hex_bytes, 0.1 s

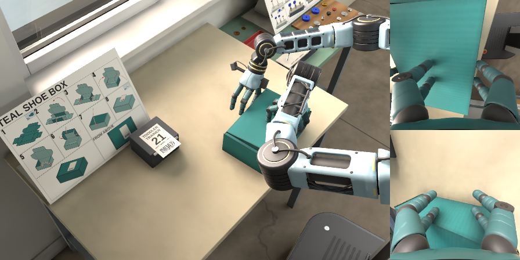R 172 1025 906, -25 91 -32, 56 41 72, 64, tips 18 -40 131, 19 40 131, -19 40 132, -19 -40 131. L 291 975 786, -6 100 5, 79 8 -61, 76, tips 18 44 132, 19 -48 131, -19 -48 131, -19 44 131. Base. Camera 1866, 1 79 61, 100 -1 0

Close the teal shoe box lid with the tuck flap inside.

8008008008008008006CA8008008008008008008008008008008008007F57FE8097E87F580262E80085D800800781801800781802800899801800800800
